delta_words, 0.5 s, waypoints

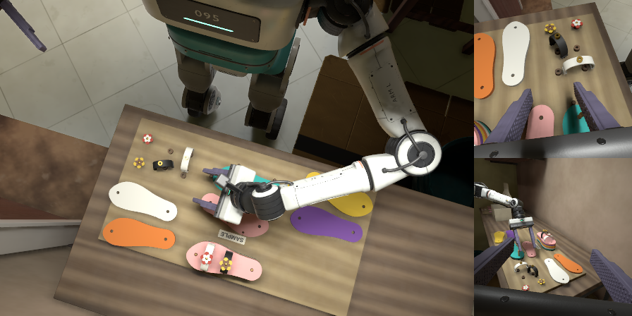R -469 734 313, 65 18 -74, -76 10 -64, 128. L -95 980 87, -59 78 20, 31 0 95, 70. Base. Camera 1072, -1 99 16, 100 1 0

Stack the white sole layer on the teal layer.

R down 1 L left 131 down 29 near 53 tipaway 1 cw 4 tipleft 3 B500500500
